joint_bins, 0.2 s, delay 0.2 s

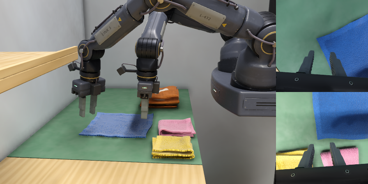R joints -19 80 39 78 110 -67 -95, 428 154 871, 7 -4 -100, 0 -100 4, 34. L joints 6 64 15 68 -42 48 -9, 631 154 871, 14 -7 -99, -57 -82 -3, 35. Torso joints 585. Base. Camera 336 1107 1192, 11 -96 -25, -99 -11 -2

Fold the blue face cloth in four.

128 128 128 127 129 126 127 80 127 127 128 129 128 128 152 80 128 128 128 128
